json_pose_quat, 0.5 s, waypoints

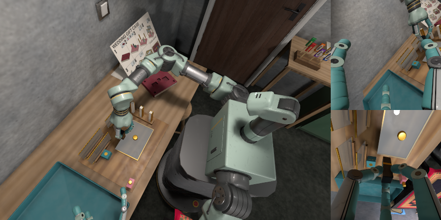R 509 43 175, -1 23 -97, -89 44 11, 19, tips 0 -14 146, 17 10 146, -16 9 146. L 458 338 322, 68 -73 -7, -73 -67 -10, 142, tips 0 82 147, 71 -41 147, -71 -41 147. Camera 332 302 928, 1 -50 -86, -96 -24 13
{"right": {"position": [0.509, 0.043, 0.175], "rotation": [0.057, -0.519, 0.847, 0.099], "gripper": 0.019, "thumb": [0.000, -0.014, 0.146], "index": [0.017, 0.010, 0.146], "middle": [-0.016, 0.009, 0.146]}, "left": {"position": [0.458, 0.338, 0.322], "rotation": [0.239, 0.656, -0.325, 0.639], "gripper": 0.142, "thumb": [0.000, 0.082, 0.147], "index": [0.071, -0.041, 0.147], "middle": [-0.071, -0.041, 0.147]}}

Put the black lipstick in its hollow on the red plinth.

{"right": {"position": [0.493, -0.083, 0.202], "rotation": [0.040, -0.614, 0.782, 0.099], "gripper": 0.004, "thumb": [0.000, -0.008, 0.143], "index": [0.007, 0.004, 0.141], "middle": [-0.006, 0.006, 0.142]}, "left": {"position": [0.458, 0.338, 0.321], "rotation": [0.239, 0.656, -0.324, 0.638]}}
